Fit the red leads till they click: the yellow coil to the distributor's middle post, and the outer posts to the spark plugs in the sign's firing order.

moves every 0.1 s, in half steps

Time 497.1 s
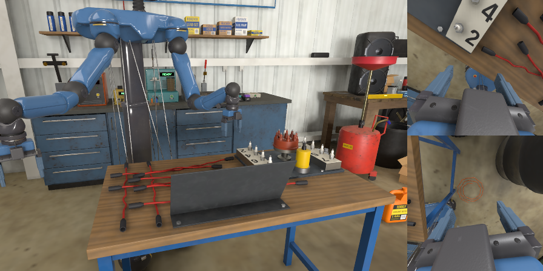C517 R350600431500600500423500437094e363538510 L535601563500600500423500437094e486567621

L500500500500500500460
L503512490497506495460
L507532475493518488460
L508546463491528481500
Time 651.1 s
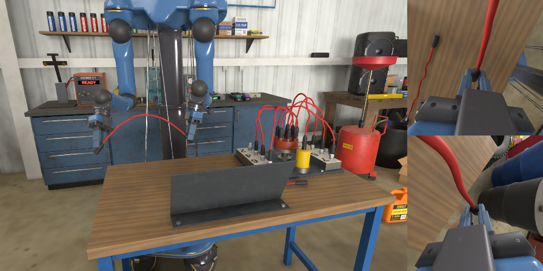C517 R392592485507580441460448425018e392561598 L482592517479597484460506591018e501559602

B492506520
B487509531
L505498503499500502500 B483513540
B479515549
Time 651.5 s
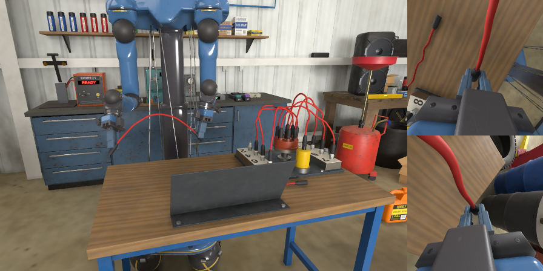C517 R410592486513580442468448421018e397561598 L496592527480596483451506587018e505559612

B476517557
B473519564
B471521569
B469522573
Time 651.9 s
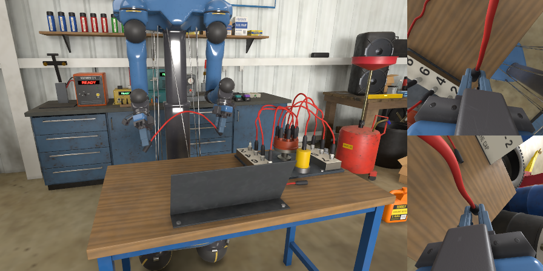C517 R444592492524580446485448416018e409561600 L521592550484596479434506575018e512559634

B467522576
B466522579
B466522579
B468522577
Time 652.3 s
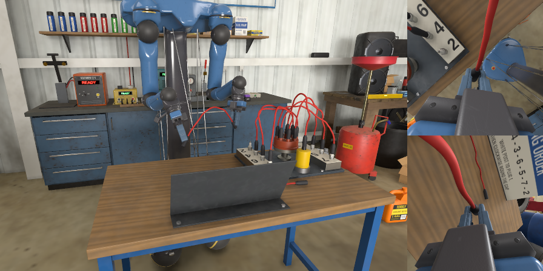C517 R483592510536580453505448415018e422561605 L543592584489596475418506558018e514559663

B469522574
B470521570
B473519565
L498500499 B476517558
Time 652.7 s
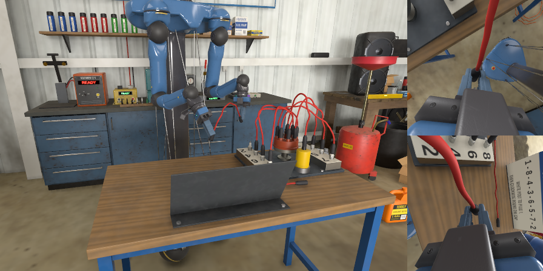C517 R512592532545580461523448418018e433561612 L555592616495596474408506539018e511559689

B479515550
B483513541
B487510532
B491507522
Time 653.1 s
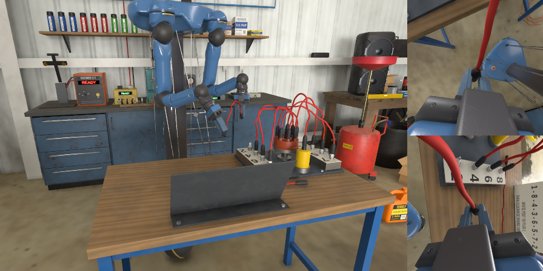C517 R526592547550580467532447421018e439561618 L559592636498596473404506528018e506559704

B495504512
hold
hold
hold
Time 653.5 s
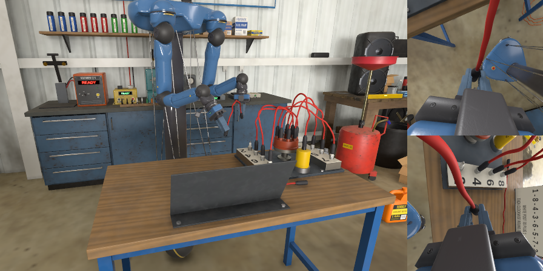C517 R527592548550580468533448422018e439561619 L559592637498596473404506527018e505559706

hold
hold
hold
R499502502 L499504502
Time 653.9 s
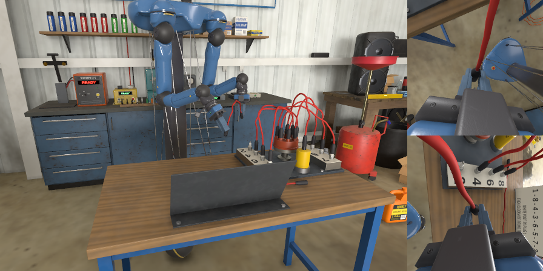C517 R527592548550580468533448422018e439561619 L559593638498596473404506527018e505559706

R500516500e500518500 L500516500e500518500
R501534498e500536500 L501534498e500536500
R501546498e500544500 L501546498e500544500
R500550500e498542501 L500550500e498542501
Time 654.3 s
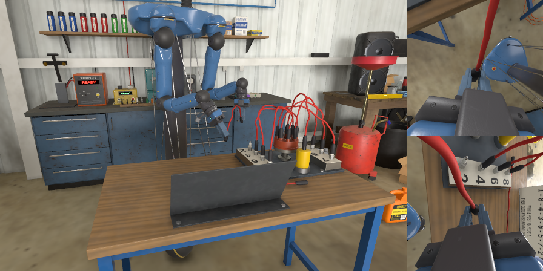C517 R527600548550580468533448422018e439568619 L559601637498596474404506527018e505565706

R499548502e498542501 L500548500e498542501
R499542502e500542500 L499540502e500542500
R500530500e502542499 L499528502e502542499
R500514500e502528499 L500514500e503528497
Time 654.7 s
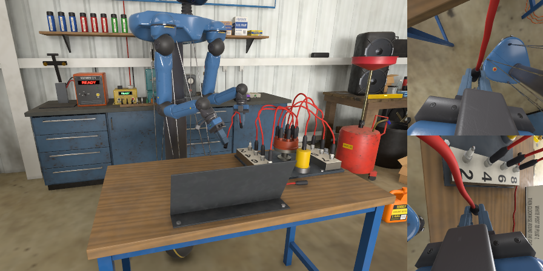C517 R527608548550580468533448422018e439577619 L559609638498596473404506527018e504575706

hold
hold
hold
hold
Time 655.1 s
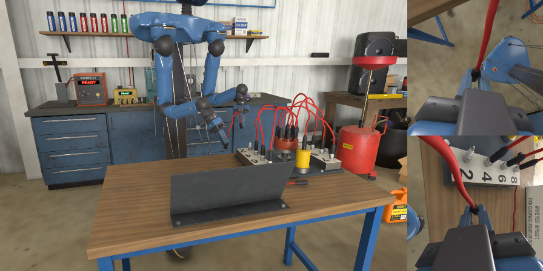C517 R527608548550580468533448422018e440578619 L559609638498596473404506527018e505576706

R527484509504512493500 L528490483493496502500
R558466516508526488500 L560480462486492505500
R582454520511536482500 L585474446482490505500
R595450524514542479500 L598474437478488506500
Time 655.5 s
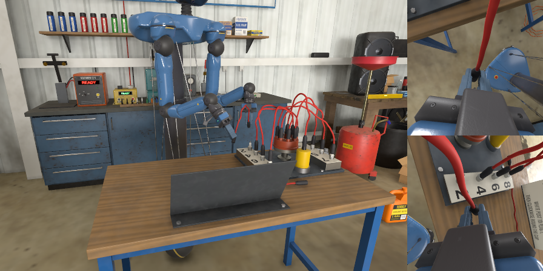C517 R540601551551577462510451414018e444578615 L573605629497593463402505521018e513578697

R600448527515544477500 L605470433476488506500
R600444529515546477500 L605468433474486505500
R599444531515548477500 L605468435474486505500
R599444531515548475500 L605466435474486505500
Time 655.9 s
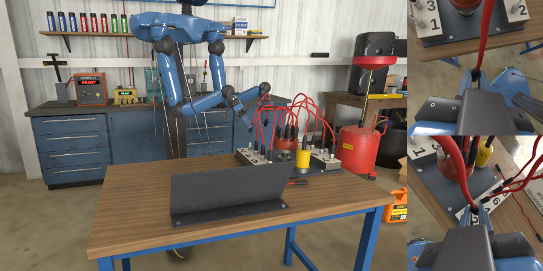C517 R563589558548573452471462412018e461576609 L596598614497584445401503510018e531577685

R602444530515546475500 L605464433474486503500
R602446528516546478500 L608466432474484503500
R605452526516546478500 L608472430475484501500
R603460526515546475500 L604478429473484501500
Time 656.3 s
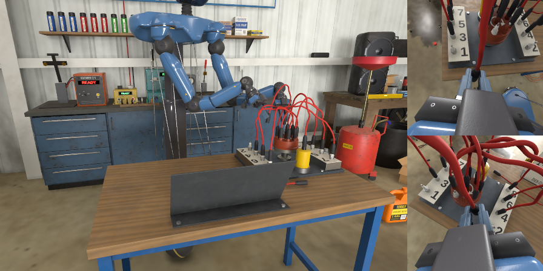C517 R585578564542571444437480425018e485568608 L620591599502572430400501499018e549572677

R594474519515544475500 L595492426473484501500
R582490510515542477500 L584506425475486500500
R562512494512534480500 L563522428482488497500
R542530482508524486500 L541534434486490498500
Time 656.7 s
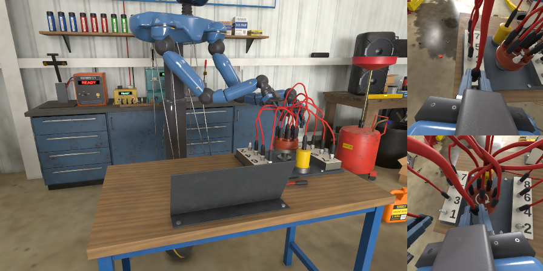C517 R602578565536571439416497446017e502557609 L637594584509559420401500489018e561565670

R525538476505514491500 L519538445
R515536477503506497500 L505534460
R506522485 L498522479501498498500
R501506496
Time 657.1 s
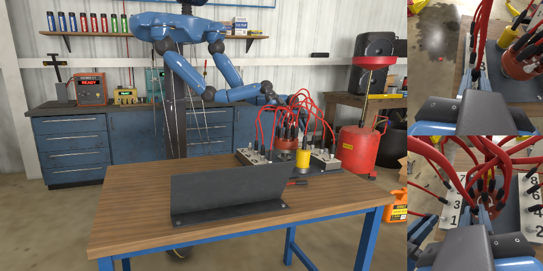C517 R605584561535571439413500450017e506553607 L639599576511558419401500487018e564562665

hold
hold
hold
hold
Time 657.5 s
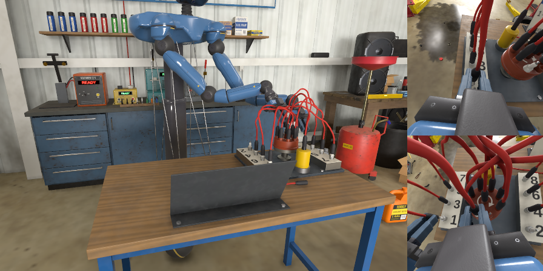C517 R605584561535571439414500450017e506553607 L639599577511558419401500487018e564562665

R501504498499502498500 L501506498498502499500
R502508499 L501512498498502501500
R502516501 L500518500
R502520501 L500522500
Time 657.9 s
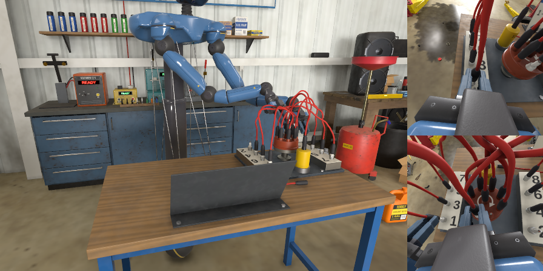C517 R605587561535570438413501451017e506554607 L639603576510557418401499488018e565561665

R500526500 L500524500
R500526500 L500524500
R498528499502500501500 L502526501502500499500
R501536498505500503500 L502530499506500500500
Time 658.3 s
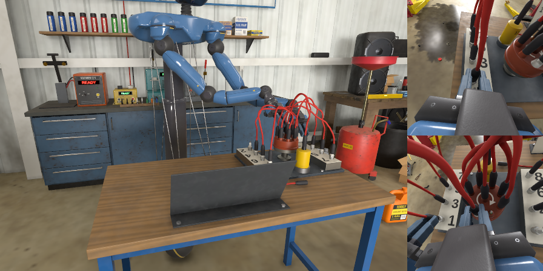C517 R605591561536570438413501451018e506554607 L639606576510557418401500488018e566560664

R505542497507500506500 L504544499510500503500
R505550497509500506500 L505556497510500503500
R505556497511500507500 L507562498512498503500
R505560495 L507564496
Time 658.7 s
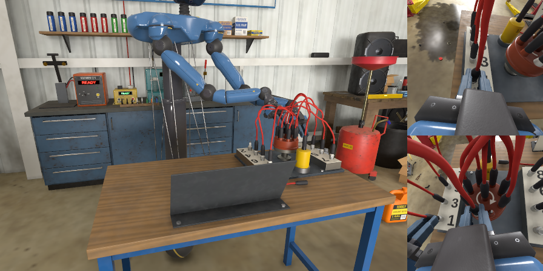C517 R605592561536570439413502451018e507552606 L639608576511557419401501487018e568558663

L507564496513500506500
hold
hold
hold
R503534497506500508500 L505536497508500502500
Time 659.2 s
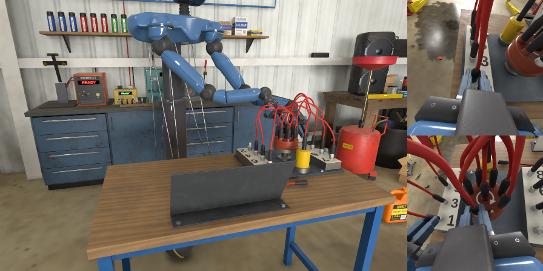C517 R605592561536570438413502451017e507552607 L639608576510557419401500488018e569558663

R502514499503500505500 L501514498501500502500
R501502498501500504500 L501502498499500502500
R501492498499498502500 L499492498
R501490498 L500490500
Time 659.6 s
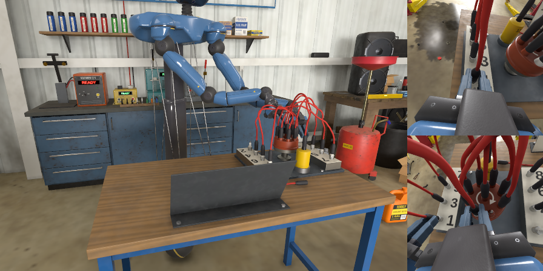C517 R605592561535570438413500451017e505554607 L639608576510557419401499488018e565561665

hold
R502490501499500498500 L500490500498500499500
hold
hold
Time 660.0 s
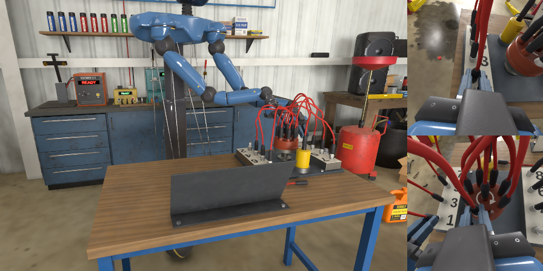C517 R605592561535571439413500450017e505554607 L639608576510558419401499488018e565561665

R502494501499500498510 L500494500498500499510
R502496501 L500496500498500499509
R502498501
L498498499
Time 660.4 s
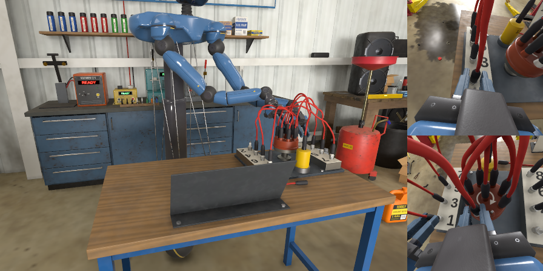C517 R606592561536570438413500450027e506554607 L639607576510557418401500488028e566560664

hold
R498502501 L498504501
R494492509 L499494512
R488482520 L496484524
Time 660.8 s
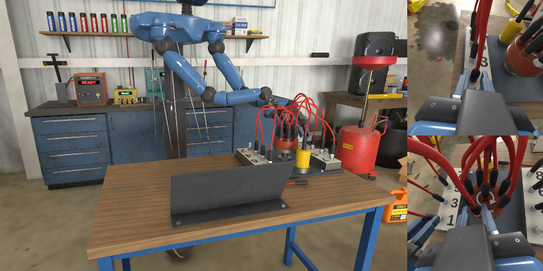C517 R605592561536570438413500451027e505554608 L639607577510557418401499488027e565561665

R481466530 L494468538
R475452539 L491454549
R471442540 L485438554
R467440539 L476424551500502500500
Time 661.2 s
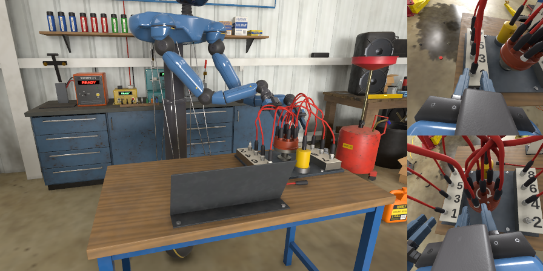C517 R600582569536570438413501450027e501558611 L637597587510557418401499487027e560566671

R459450528 L463412538
R452464516 L453406522500504500500
R443476505 L445402506
R438484498500500500512 L437398495498502501513
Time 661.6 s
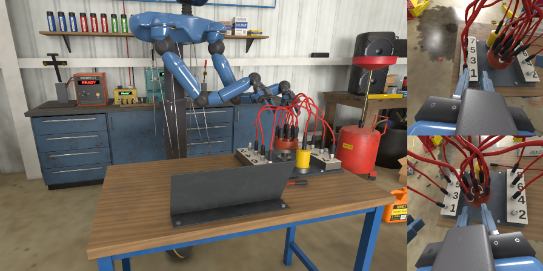C517 R590573574536570438413501450027e495563613 L628577593509557418401500489027e555569674

R437490495 L434400492
R437492495 L436400493500500500500
R437490495499502502500 L438398493
R437490495 L439398494500500500500
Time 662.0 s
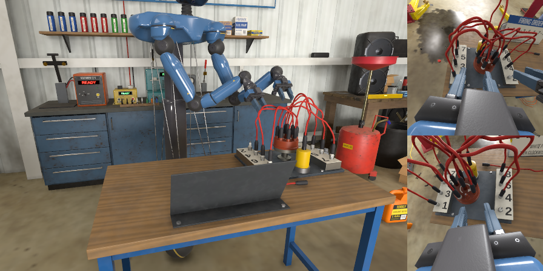C517 R576571573536570438413501450039e485568613 L614555592510557418401500488040e553570672

R439492496 L440402492499498502500
R441492494 L440406492
R450492495 L448418492500500500500
R459494497 L460436495
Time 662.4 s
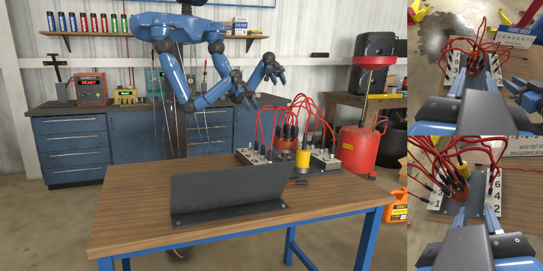C517 R563569572536570438413500450039e476572613 L601535590511557418401500487040e556566666

R478496498 L478464498
L494488498
R502500501
hold
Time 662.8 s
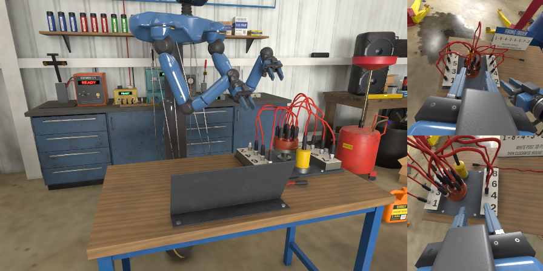C517 R561568571535570438413500451039e474573613 L599531590510557418401500487040e558565663

hold
hold
hold
R498498499
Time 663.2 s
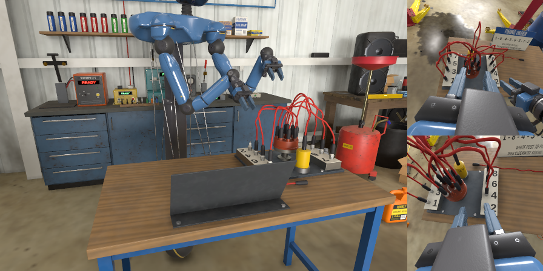C517 R561569571535570438413500451039e474573613 L599531590510557418401500487040e558565664

hold
hold
hold
hold
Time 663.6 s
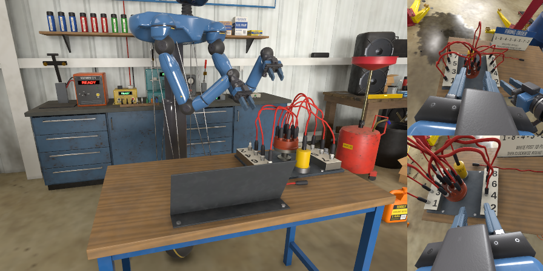C517 R560568571535570438413500451039e474573613 L599531590510557418401500487040e558565664

B501499499
B505498494
B509496488
B514494482
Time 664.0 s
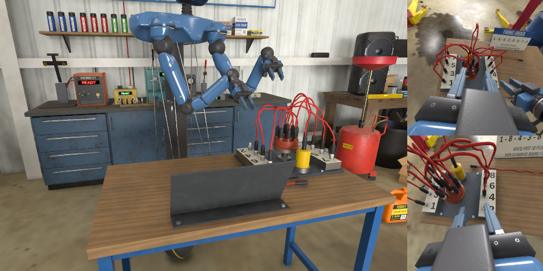C517 R559568567534570437412500453039e474573611 L597530585508556418401500490040e559565660

B518491476
B522489470
B525488466
B528487462
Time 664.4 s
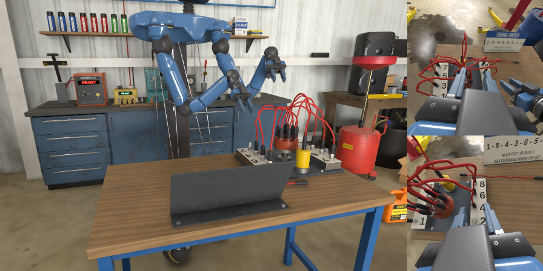C517 R553568548528570434408500461039e473573601 L593531562500557418400500499040e561565642

B531485459
B533484456
B534483454
B534483453
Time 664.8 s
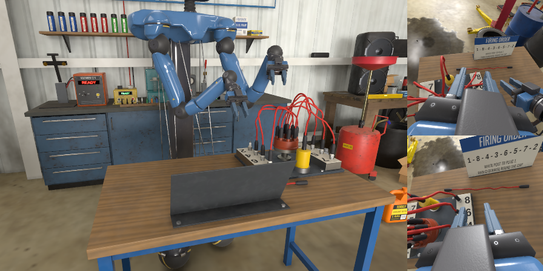C517 R541568522518570431403500474039e469573585 L582531530489557418401499513040e562565615

B534483453
B534483453
B533483455
B531485458
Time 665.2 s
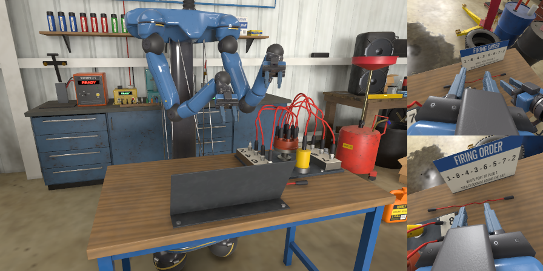C517 R524568497508570429401500488039e462573570 L567531499478557421404499527040e558565586

B529486461
B527488464
B523489468
B519491474
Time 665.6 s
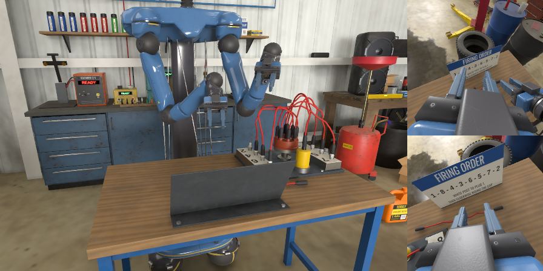C517 R510569480501570429400500499039e455573559 L552531477470557424407499537040e553565564

B515493480
B511495486
R501498504 B506497492
hold
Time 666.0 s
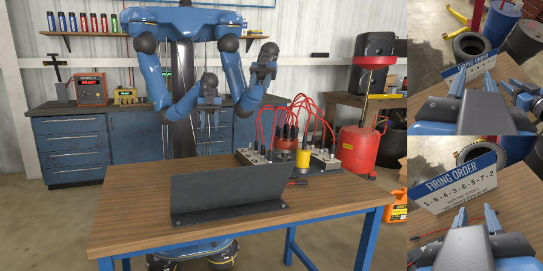C517 R504569474498570429400500502039e452573554 L546531470467557425408500540040e550565555

hold
R499512502506492510500 L508522502503502490500
R495530495514482518500 L514550495508504479500
R492542490518474526500 L519570491512506470500
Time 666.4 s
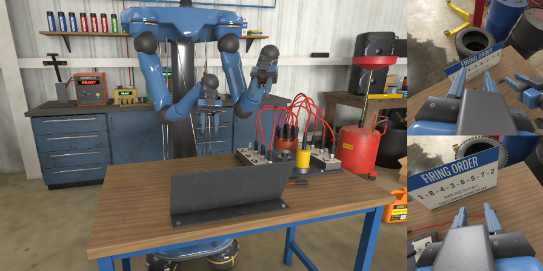C517 R504573474498574433401491493039e452573554 L549538471471563428410507542040e549565556

R489550487521470529500 L522582489516508465500
R489552487523466531500 L525586492517508461500
R491552489522464533500 L528584497519506462500
R490550491520466532500 L530580504521506460500
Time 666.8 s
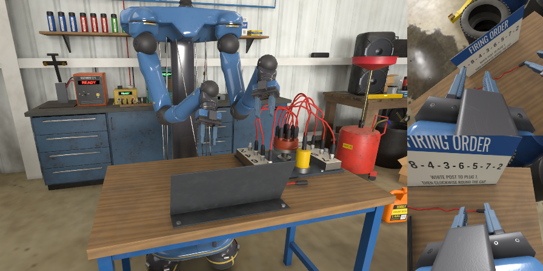C517 R502585471494584446411471465039e452572551 L555557469488578439417526550040e545567558

R490550491520466532500 L531578506524508459500
R490550491520464532500 L531576506526508459500
R487550488520464532500 L531574508527508460500
R487550488521464530500 L532572511527508460500
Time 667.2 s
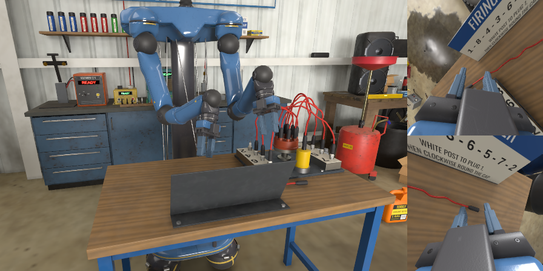C517 R499596469486589456433459438039e453571547 L562574471510589456431538561040e541568559

R488548491523466531500 L534570513529508460500
R486546490522466533500 L535566518531510461500
R486546490520466532500 L537564518533510463500
R486546492523466531500 L537562518534510466500
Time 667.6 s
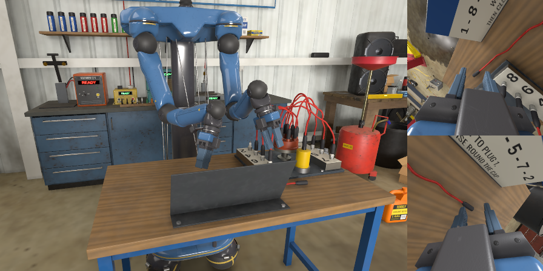C517 R496607466474590466463458417039e456568543 L570589474534591476448539576040e538569560

R486542492523466531500 L538560519534510468500
R483538495524466533500 L543560518536510468500
R482534499524468533500 L549558519535512470500
R481528503527470532500 L554556521536512475500
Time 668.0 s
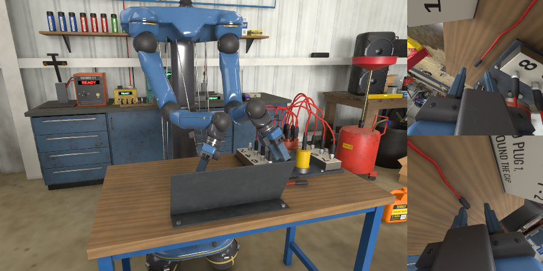C517 R492615465458587475495470405039e460565538 L580602479553585497463527589040e537568558

R479522507527470532500 L563554521535510476500
R478512513527472532500 L573550522535510478500
R476504518527474530500 L579546523534508482500
R478494521524478527500 L573538522528508487500
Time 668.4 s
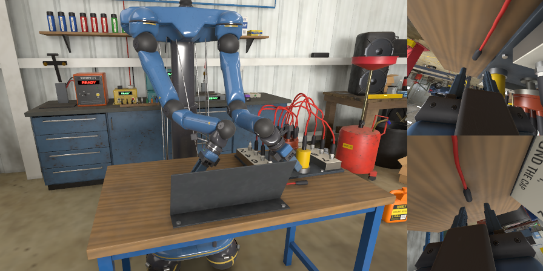C517 R487617468443580482520492402039e464562535 L596613483565575514472506596040e540566554

R480492521519484522500 L564530517522506489500
R488494513511492511500 L538516512
L512502503502502499500
hold
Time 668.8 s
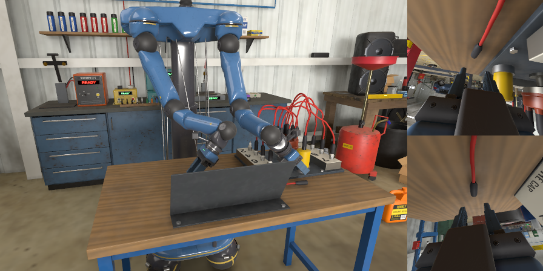C517 R485616471438577484526500403039e465562536 L603616485568571518474500597040e543564552

hold
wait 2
L500500500
hold
hold
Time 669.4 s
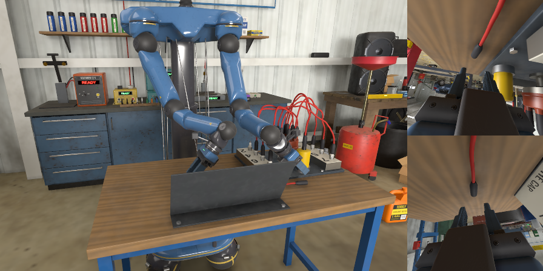C517 R485616471438577484525500403039e465562536 L603616485568571518474500597040e543564552

R498512499500500500495 L499514498500498500495
R499528498 L499528496
R499538496 L499538496
R499542496 L499542496
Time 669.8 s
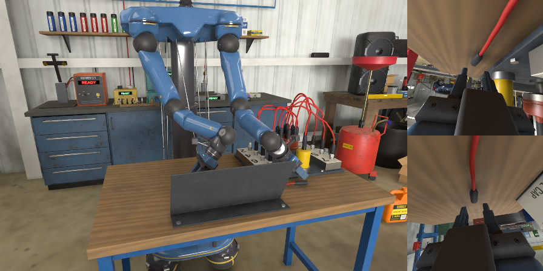C517 R485623470438577484525500403034e465561534 L602623484568571519473500596035e544562549

R499540498 L499540498501500498500
R500534500498498499500 L500534500
R500526500 L500526500
R500518500500500500500 L499518502
